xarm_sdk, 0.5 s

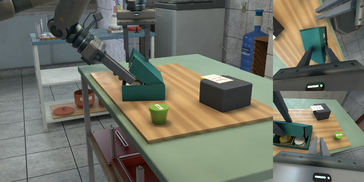R 564 -36 105, 73 -14 -67, -18 -98 0, 13. L 615 96 138, 0 0 -100, -98 18 0, 56. Base. Camera 403 -947 377, 18 93 -32, 98 -20 -2
right.set_servo_cartesian([564.3, -35.8, 105.0, 179.7, -48.2, -10.2])
right.set_gripper_position(83)
left.set_servo_cartesian([614.9, 95.7, 138.3, -179.8, 0.2, -100.6])
left.set_gripper_position(373)
base.move(0.0, 0.0, 0.0)

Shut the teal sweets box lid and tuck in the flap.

right.set_servo_cartesian([564.9, -36.0, 104.3, 179.4, -48.1, -10.2])
left.set_servo_cartesian([595.4, 100.1, 100.7, -162.6, 0.2, -101.1])
left.set_gripper_position(372)
